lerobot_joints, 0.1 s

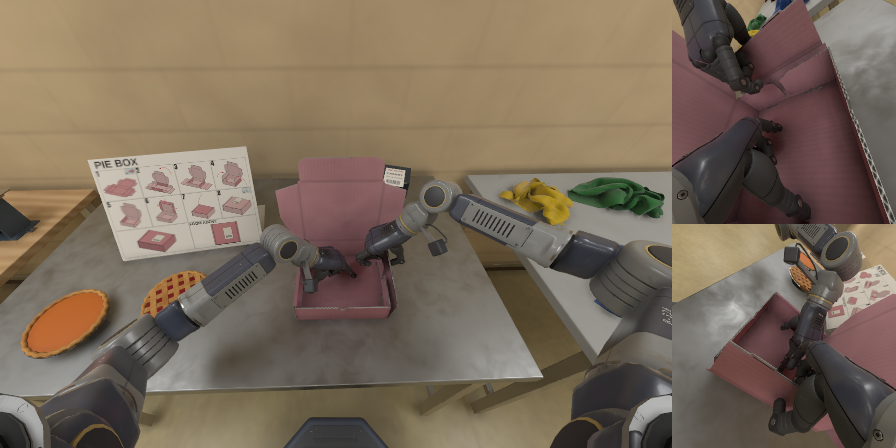R joints 42 81 -93 83 109 -65 -56, 485 -115 88, 0 -8 -100, -1 100 -8, 29, tips 15 17 107, 16 77 107, 6 44 74, -10 40 66, -21 39 59. L joints 32 47 -76 87 58 -63 -21, 485 10 11, 0 0 -100, -42 91 0, 75, tips 16 16 121, 23 -112 121, 5 -34 76, -9 -33 67, -20 -34 61. Torso joints 549. Base. Head 0 45. Camera 114 1 612, 71 0 -71, 0 -100 0
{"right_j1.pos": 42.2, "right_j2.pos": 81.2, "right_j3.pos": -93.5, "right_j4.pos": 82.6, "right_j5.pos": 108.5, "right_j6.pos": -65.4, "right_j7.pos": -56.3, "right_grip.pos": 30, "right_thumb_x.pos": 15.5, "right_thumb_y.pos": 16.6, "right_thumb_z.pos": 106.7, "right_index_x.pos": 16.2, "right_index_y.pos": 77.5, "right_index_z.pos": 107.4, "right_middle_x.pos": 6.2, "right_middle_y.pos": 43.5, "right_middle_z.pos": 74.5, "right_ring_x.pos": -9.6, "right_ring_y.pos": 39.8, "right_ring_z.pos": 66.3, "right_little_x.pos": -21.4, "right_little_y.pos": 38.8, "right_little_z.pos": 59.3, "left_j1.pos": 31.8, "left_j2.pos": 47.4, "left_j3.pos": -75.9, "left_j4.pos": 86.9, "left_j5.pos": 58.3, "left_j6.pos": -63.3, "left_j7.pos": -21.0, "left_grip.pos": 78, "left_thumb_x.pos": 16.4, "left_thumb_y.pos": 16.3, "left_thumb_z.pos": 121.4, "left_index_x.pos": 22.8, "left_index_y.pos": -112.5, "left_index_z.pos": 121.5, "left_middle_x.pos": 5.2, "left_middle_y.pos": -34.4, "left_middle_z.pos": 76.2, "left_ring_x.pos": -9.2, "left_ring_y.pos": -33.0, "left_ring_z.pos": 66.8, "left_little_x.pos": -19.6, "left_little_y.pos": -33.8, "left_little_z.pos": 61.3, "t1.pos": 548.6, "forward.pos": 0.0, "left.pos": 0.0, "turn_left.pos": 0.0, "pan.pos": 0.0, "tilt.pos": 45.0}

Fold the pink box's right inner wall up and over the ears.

{"right_j1.pos": 50.0, "right_j2.pos": 78.4, "right_j3.pos": -90.3, "right_j4.pos": 81.3, "right_j5.pos": 114.8, "right_j6.pos": -68.6, "right_j7.pos": -66.4, "right_grip.pos": 30, "right_thumb_x.pos": 15.4, "right_thumb_y.pos": 16.9, "right_thumb_z.pos": 106.2, "right_index_x.pos": 16.2, "right_index_y.pos": 77.6, "right_index_z.pos": 107.4, "right_middle_x.pos": 6.2, "right_middle_y.pos": 43.5, "right_middle_z.pos": 73.9, "right_ring_x.pos": -9.8, "right_ring_y.pos": 39.8, "right_ring_z.pos": 65.7, "right_little_x.pos": -21.2, "right_little_y.pos": 38.7, "right_little_z.pos": 59.1, "left_j1.pos": 32.5, "left_j2.pos": 46.2, "left_j3.pos": -76.5, "left_j4.pos": 86.7, "left_j5.pos": 57.8, "left_j6.pos": -62.3, "left_j7.pos": -21.5, "left_grip.pos": 63, "left_thumb_x.pos": 25.5, "left_thumb_y.pos": 12.4, "left_thumb_z.pos": 122.4, "left_index_x.pos": 22.5, "left_index_y.pos": -109.7, "left_index_z.pos": 122.9, "left_middle_x.pos": 5.2, "left_middle_y.pos": -34.1, "left_middle_z.pos": 76.7, "left_ring_x.pos": -9.5, "left_ring_y.pos": -32.9, "left_ring_z.pos": 67.0, "left_little_x.pos": -18.3, "left_little_y.pos": -33.7, "left_little_z.pos": 61.6, "t1.pos": 548.8, "forward.pos": -0.1, "left.pos": -0.2, "turn_left.pos": 0.0, "pan.pos": 0.1, "tilt.pos": 45.0}
